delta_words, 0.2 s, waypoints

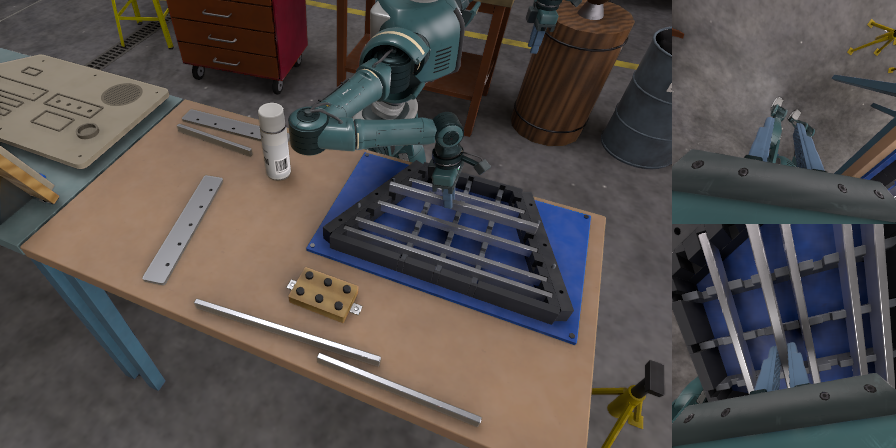R 280 842 810, 19 98 -8, -41 0 -91, 12. L 603 727 1355, 0 100 1, -9 0 -100, 28. Base. Camera 936, 0 75 66, 100 0 0

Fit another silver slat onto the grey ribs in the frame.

R down 18 tipaway 0 close 12 L left 1 away 1 tipaway 0 B500500500
